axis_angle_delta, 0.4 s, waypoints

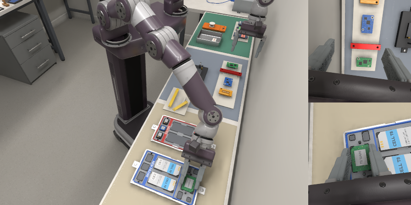R 645 -364 886, 29 -66 -70, -91 -41 0, 37. L 456 220 1012, 9 -24 -97, -95 -31 -2, 94. Camera 756 -625 1550, -49 46 -74, 69 73 0

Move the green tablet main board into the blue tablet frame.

right position: 0.0 0.0 -0.1; rotation: 0.74 -0.43 0.51 0.4; gripper: 5.2
left position: 0.0 0.1 0.0
